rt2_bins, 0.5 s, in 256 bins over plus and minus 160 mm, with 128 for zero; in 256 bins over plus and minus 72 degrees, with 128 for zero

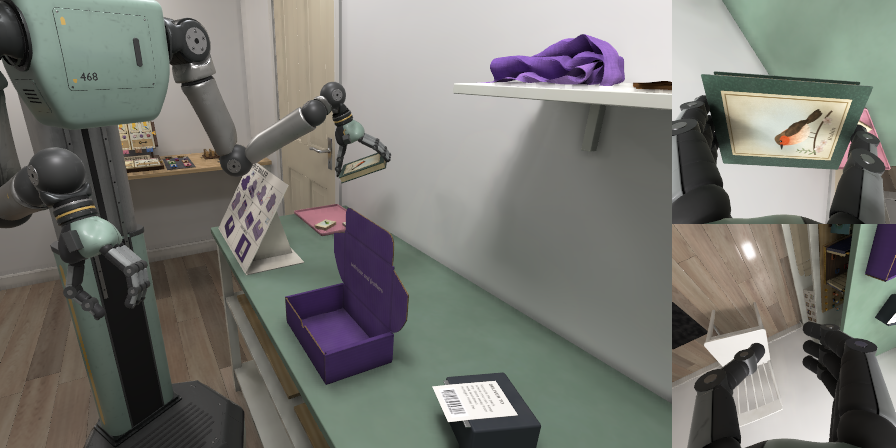R 439 -233 223, 42 0 -91, 63 71 30, 44, tips 0 -32 145, 23 30 147, 0 30 147, -23 30 147. L 425 589 299, 29 29 -91, -86 -34 -38, 126, tips 0 84 140, 23 -83 141, 0 -82 141, -23 -82 141. Base. Camera 1084 -509 591, -53 77 -36, 82 57 -1

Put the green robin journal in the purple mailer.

0 128 128 128 128 128 128 166 128 128 128 128 128 128 128 128 128 128 128 128 190 47 151 137 119 104 0 128 128 128 128 128 128 128 128 128 128 128 128 128 128 128
